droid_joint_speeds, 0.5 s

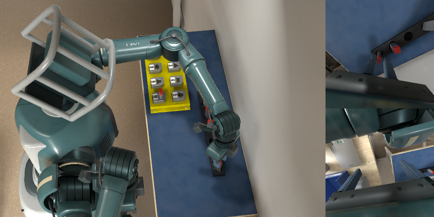R joints 170 76 -110 135 -33 115 -111, 180 -281 304, 0 0 -100, 0 100 0, 110. L joints 94 5 -101 77 -83 81 -154, 474 -37 46, -1 0 -100, 71 71 0, 23. Torso joints 374. Base. Camera 218 -812 1429, 6 58 -81, 99 -11 -1

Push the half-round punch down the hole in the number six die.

[0.00, 0.00, 0.00, 0.00, 0.00, 0.00, 0.00, 0.00, -0.03, -0.01, -0.02, -0.01, -0.02, -0.02, 0.00, 1.00, 0.000, 0.000, 0.000, 0.000]
